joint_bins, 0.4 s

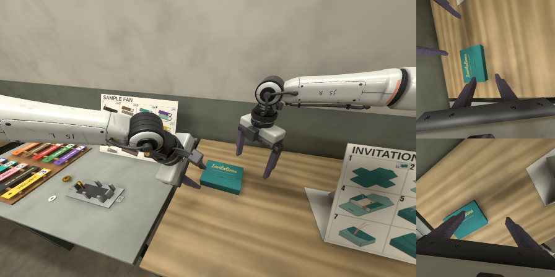R joints 118 48 -118 102 -74 81 119, 462 -251 133, 0 -1 -100, -94 -34 0, 120. L joints 114 18 -115 106 -84 43 -36, 453 -57 123, 22 -40 -89, -79 46 -40, 56. Torso joints 367. Base. Camera 155 -19 501, 78 -18 -59, -22 -97 0

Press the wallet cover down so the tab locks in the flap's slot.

132 134 129 130 129 131 124 238 131 132 130 129 136 135 121 111 128 128 128 128
